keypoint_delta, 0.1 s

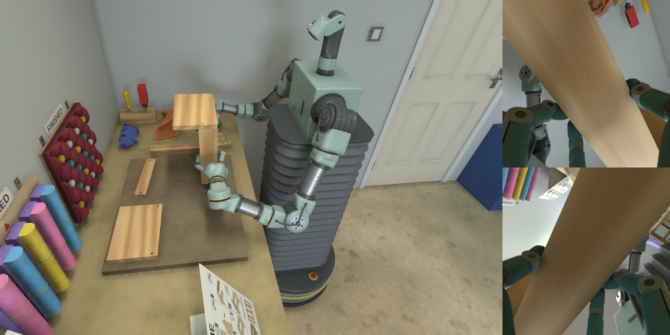R -147 715 1163, 12 0 -99, 99 0 12, 53, tips 0 -57 146, 8 21 140, -9 21 140. L -111 711 944, -20 -1 98, -98 -1 -20, 55, tips 0 56 146, 11 -23 141, -11 -22 140. Base. Camera 900, 4 63 78, 100 -6 0

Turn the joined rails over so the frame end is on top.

R501514501513499501483500497t500543490i510471497m497472494 L500514499515501503486500497t500458489i490522491m509522491 B500500500
